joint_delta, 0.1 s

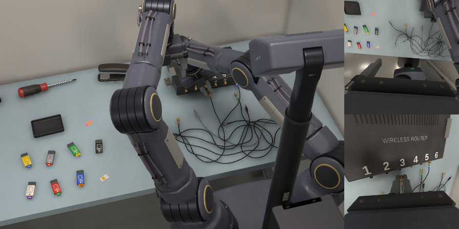R joints -34 78 -20 46 -19 80 34, 586 -14 38, -3 -41 -91, -2 -91 41, 8. L joints -23 8 -1 87 -18 93 22, 392 184 347, 0 0 -100, 0 -100 0, 110. Torso joints 535. Camera -687 410 1446, 64 -15 -75, -24 -97 -1

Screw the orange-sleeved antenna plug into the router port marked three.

R504538491437487538486492
